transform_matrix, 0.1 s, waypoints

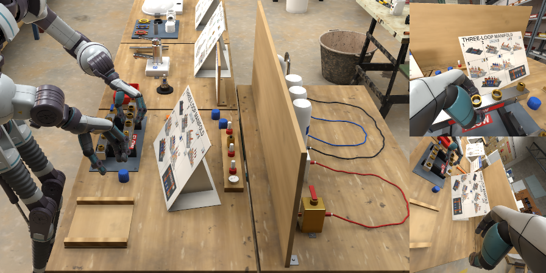R 489 -589 335, 37 -30 -88, 58 82 -4, 52, tips 21 22 153, 30 94 155, 6 94 155. L 462 -12 117, 0 -48 -88, -100 1 -1, 29, tips 22 -35 153, 29 -85 154, 5 -85 154. Base. Camera 732 -1712 1185, 2 83 -56, 100 -2 1
right matrix: -0.726 0.577 0.373 0.489 0.493 0.816 -0.302 -0.589 -0.479 -0.036 -0.877 0.335; gripper: 0.052; thumb: 0.021 0.022 0.153; index: 0.030 0.094 0.155; middle: 0.006 0.094 0.155
left matrix: -0.010 -1.000 0.003 0.462 -0.876 0.007 -0.482 -0.012 0.482 -0.008 -0.876 0.117; gripper: 0.029; thumb: 0.022 -0.035 0.153; index: 0.029 -0.085 0.154; middle: 0.005 -0.085 0.154
base: 0.000 0.000 0.000

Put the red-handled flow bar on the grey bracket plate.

right matrix: -0.724 0.578 0.377 0.489 0.498 0.816 -0.295 -0.589 -0.478 -0.026 -0.878 0.335; index: 0.030 0.094 0.154; middle: 0.006 0.094 0.154
left matrix: -0.009 -1.000 0.008 0.460 -0.876 0.004 -0.483 -0.009 0.483 -0.012 -0.876 0.107; gripper: 0.014; thumb: 0.027 -0.073 0.137; index: 0.029 -0.059 0.146; middle: 0.007 -0.072 0.149
base: 0.001 0.000 0.000
